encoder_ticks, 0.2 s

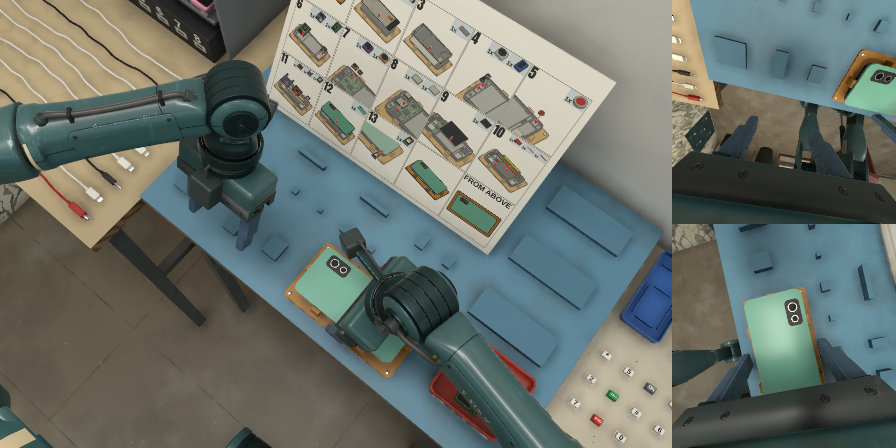R joints 69 4 -85 81 -107 71 -14, 428 131 39, 0 35 -94, 100 -1 0, 90. L joints 77 62 -79 102 97 -106 40, 384 321 123, -34 0 -94, -1 -100 0, 70. Torso joints 376. Base. Camera 260 39 861, 27 21 -94, 63 -78 1
2829,2089,1084,2973,831,2851,1890,90,2922,2754,1150,3203,3149,839,2508,70,376,0,0,2048

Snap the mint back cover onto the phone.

2839,2090,1091,2981,838,2861,1896,90,2922,2754,1150,3203,3149,839,2508,70,376,0,0,2048
